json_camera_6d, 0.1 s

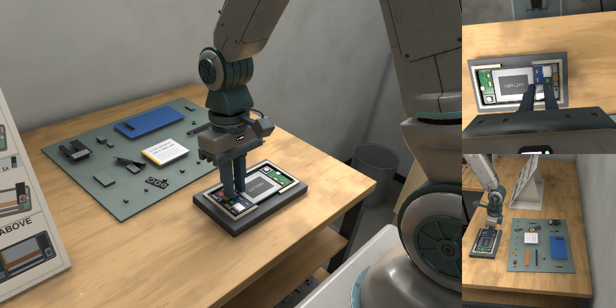R 6 62 697, 6 90 43, -73 34 -59, 17. Camera 479, 7 -82 -56
{"arm": {"position": [0.006, 0.062, 0.697], "rotation": [0.676, 0.280, -0.681, -0.734, 0.338, -0.589], "gripper": 0.017}}

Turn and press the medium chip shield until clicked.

{"arm": {"position": [0.004, 0.060, 0.696], "rotation": [0.678, 0.297, -0.672, -0.733, 0.334, -0.592], "gripper": 0.017}}
